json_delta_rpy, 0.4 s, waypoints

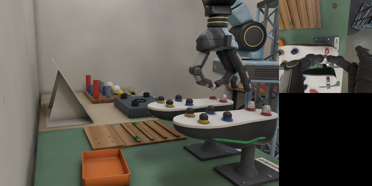R 316 424 207, 0 0 -100, -96 -29 0, 9, tips 0 -18 158, 30 101 173, 0 15 160, -30 102 173. Camera 526 1162 316, 2 -98 -18, -100 -3 1

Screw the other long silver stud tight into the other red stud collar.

{"arm": {"position": {"x": -2.2, "y": 0.0, "z": -2.0}, "rotation": {"roll": -0.3, "pitch": 0.4, "yaw": 9.0}, "grip": 0.00, "thumb": {"thumb_x": 0.0, "thumb_y": 2.9, "thumb_z": -1.1}, "index": {"index_x": 0.0, "index_y": -0.4, "index_z": 0.2}, "middle": {"middle_x": 0.0, "middle_y": -4.3, "middle_z": -2.5}, "ring": {"ring_x": 0.0, "ring_y": -0.4, "ring_z": 0.2}}}
